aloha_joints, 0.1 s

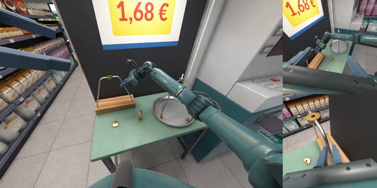R joints 67 12 -50 62 -97 63 -47, 638 33 207, 27 76 -60, 96 -24 13, 16. L joints 82 50 -18 132 -83 88 10, 343 129 487, 57 -69 -45, -82 -46 -34, 110. Torso joints 345. Base. Camera 115 -12 526, 78 -11 -61, -14 -99 0
[1.425, 0.871, -0.317, 2.307, -1.443, 1.529, 0.182, 1.00, 1.176, 0.217, -0.869, 1.083, -1.686, 1.102, -0.824, 0.14, 0.345, 0.000, 0.000, 0.000]

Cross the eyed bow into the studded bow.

[1.424, 0.872, -0.317, 2.307, -1.443, 1.528, 0.182, 1.00, 1.176, 0.217, -0.869, 1.083, -1.686, 1.102, -0.823, 0.00, 0.345, 0.000, 0.000, 0.000]
